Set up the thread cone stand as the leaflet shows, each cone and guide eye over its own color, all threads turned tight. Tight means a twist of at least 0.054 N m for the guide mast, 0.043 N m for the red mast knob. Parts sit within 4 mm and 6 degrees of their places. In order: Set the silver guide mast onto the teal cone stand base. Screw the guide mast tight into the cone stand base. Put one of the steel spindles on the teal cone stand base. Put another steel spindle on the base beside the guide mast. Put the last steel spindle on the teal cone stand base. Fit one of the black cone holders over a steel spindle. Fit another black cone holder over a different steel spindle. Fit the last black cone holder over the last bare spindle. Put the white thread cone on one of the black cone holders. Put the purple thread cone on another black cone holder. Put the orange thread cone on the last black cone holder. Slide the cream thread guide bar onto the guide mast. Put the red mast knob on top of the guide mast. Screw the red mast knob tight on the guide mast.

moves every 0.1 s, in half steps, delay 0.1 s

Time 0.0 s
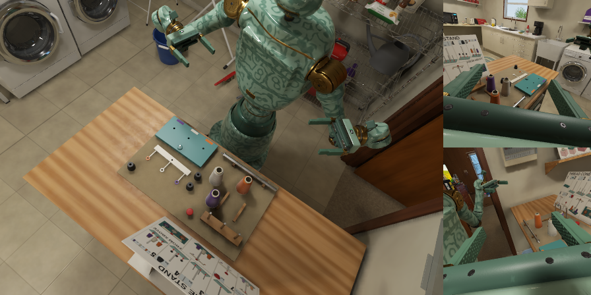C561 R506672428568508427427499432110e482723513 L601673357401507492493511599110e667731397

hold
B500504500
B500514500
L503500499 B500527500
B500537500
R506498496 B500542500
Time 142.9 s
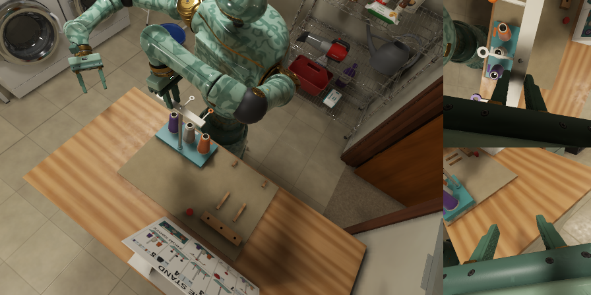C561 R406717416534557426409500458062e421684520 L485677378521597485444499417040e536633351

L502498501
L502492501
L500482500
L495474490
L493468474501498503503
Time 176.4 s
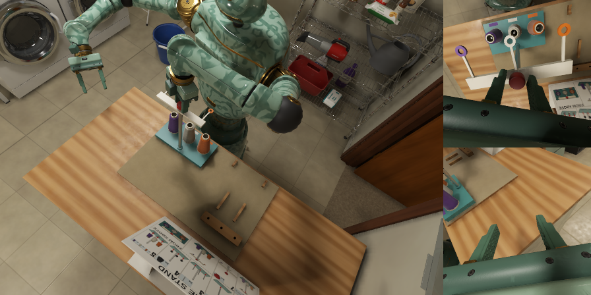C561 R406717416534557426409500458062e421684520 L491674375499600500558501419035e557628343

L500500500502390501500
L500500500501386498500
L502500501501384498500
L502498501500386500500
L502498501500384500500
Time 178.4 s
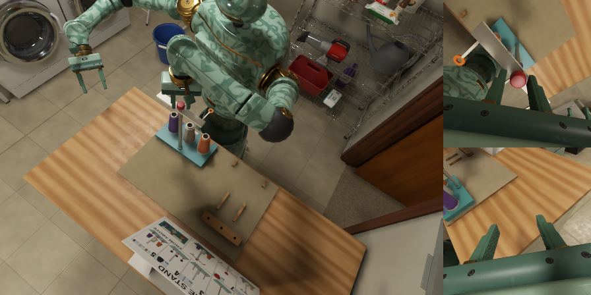C561 R406717416534557426409500458062e421684520 L491674374499600500402499481035e553635340

L502500501503384499500
L502500501501386498500
L499500502500396500500
L499500502500414500500
L502498501500440500485
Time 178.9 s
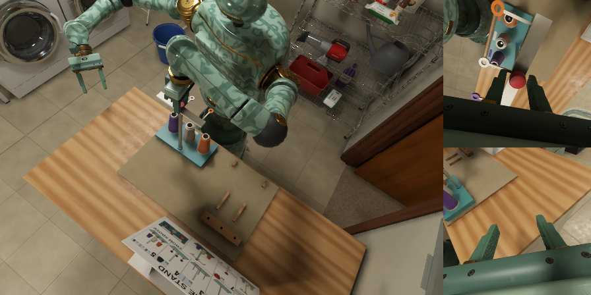C561 R406717416534557426409500458062e421684520 L491674374499600500465500406035e551640339

hold
L502500501500496500500
hold
L501500503500516500493
L501500503500544500504
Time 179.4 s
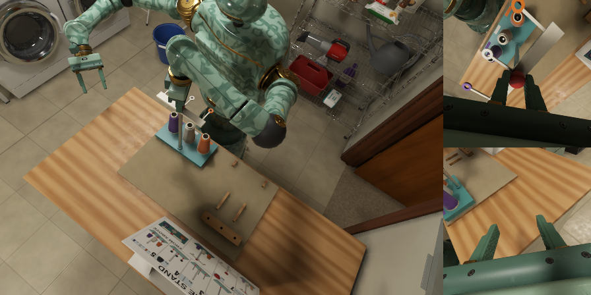C561 R406717416534557426409500458062e421684520 L491674374499600500481500402025e550641338

L502500501500572500500
L504500501500596500500
L503500503500610500500
L501500503498614499500
L501500503498618499500
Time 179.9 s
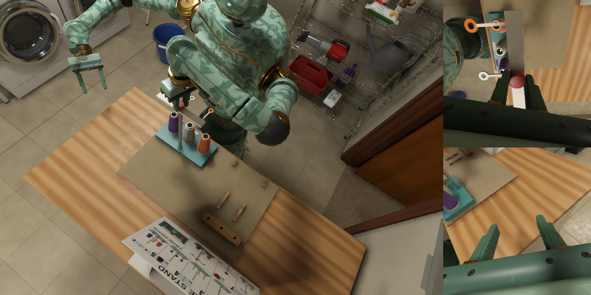C561 R406717416534557426409500458062e421684520 L491674374499600500416499446025e552638339

L503500503500616500500
L504500501500614500500
L503500503499614502500
L503500503499614502500
L503500503500616500500
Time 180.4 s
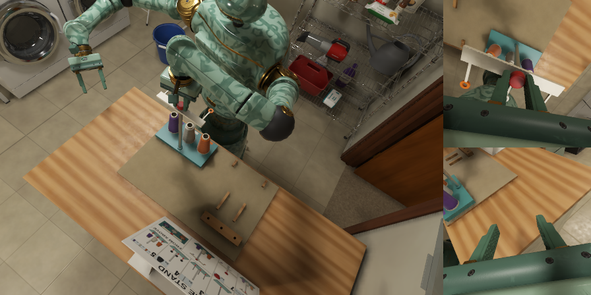C561 R406717416534557426409500458062e421684520 L491674374499600500413499549025e554634340

L503498503500616500500
L503498503500614500500
L503498503500614500500
L503498503500616500500
L503498503500614500500
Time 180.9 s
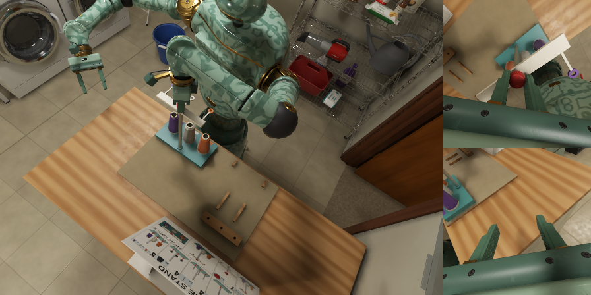C561 R406717415534557426409500458062e421684520 L491674374499600500502500600025e555632341

L503498503499616502500
L503498503499616502500
L503498503499616502500
L503498503498616499500
L503498503498616499500
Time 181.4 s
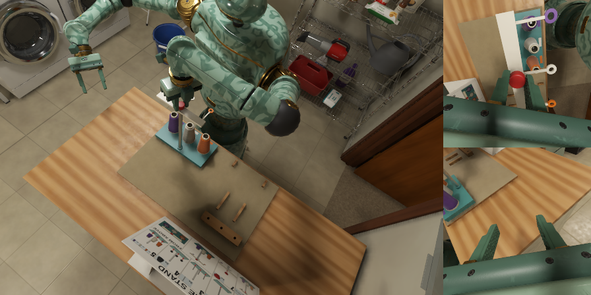C561 R406717415534557426409500458062e421684520 L491674374499600501589501545025e556630342

L503498503499616502500
L503498503500614500500
L503498503500616500500
L504498501500618500500
L502498501499606502500
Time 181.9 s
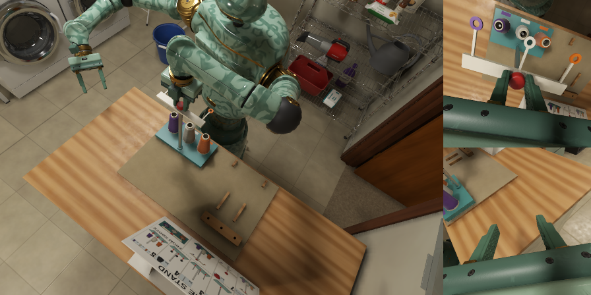C561 R406717416534557425409500458062e421684520 L491674375499600501582501442026e556629343

L500498500499588502500
L500498500498560499500
L499498502498528499500
hold
hold
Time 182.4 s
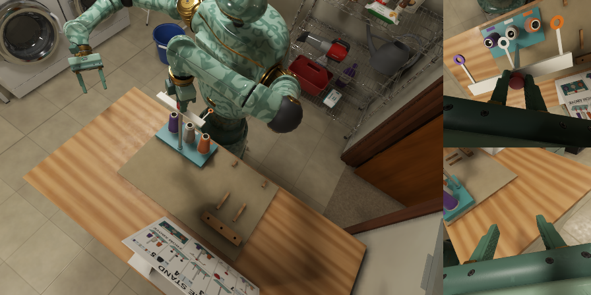C561 R406717416534557426409500458062e421684520 L491674374499600500539500408025e556628343

L499500502500500500519
hold
hold
L502498501
L502496501500500500526
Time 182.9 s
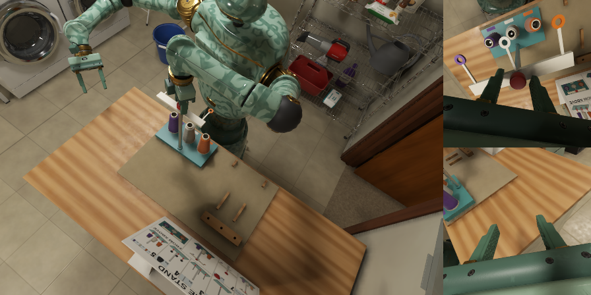C561 R406717416534557425409500458062e421684520 L491674375499600500539500408044e556628343

L502488501
L504476501501500503500
L513458500500500506500
L527446502500500511500
L554450503499500519500
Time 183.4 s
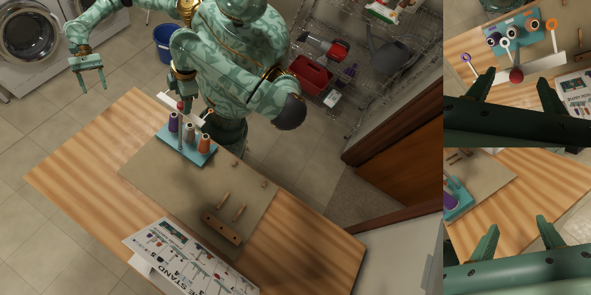C561 R406717416534557426409500458062e421684520 L493667375496600500539502408070e558626344

L578464503498500527500
L599482505498500533500
L609500506498500533500
L606508508499500532500
L592510506498500527500
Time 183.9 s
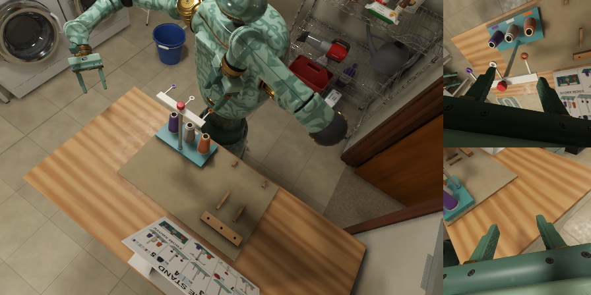C561 R407717416534557426409500458062e421684520 L516661376469595498537511408070e586631338

L569508504499500519500
L544504503501500509500
L521502501
hold
hold
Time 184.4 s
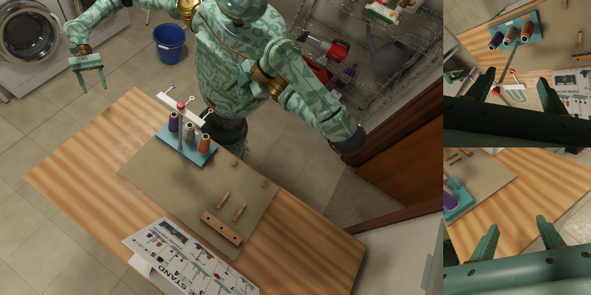C561 R406717416534557425409500458062e421684520 L530663377457590498535515408070e607642339

hold
hold
hold
hold
hold
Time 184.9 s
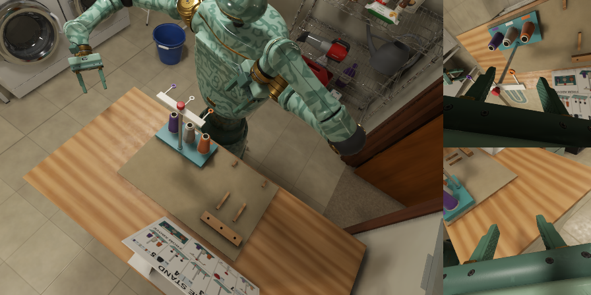C561 R406717416534557426409500458062e421684520 L530663377457590498535515408070e607642339

hold
hold
hold
hold
hold
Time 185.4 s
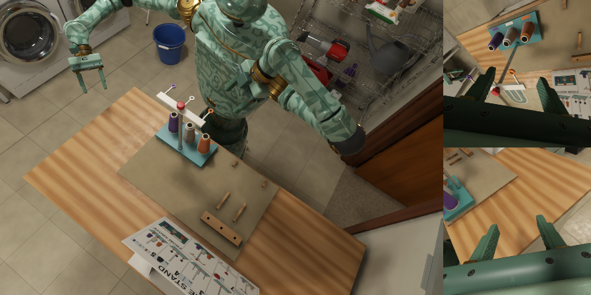C561 R406717416534557426409500458062e421684520 L530663377457590498535515408070e607642339

done
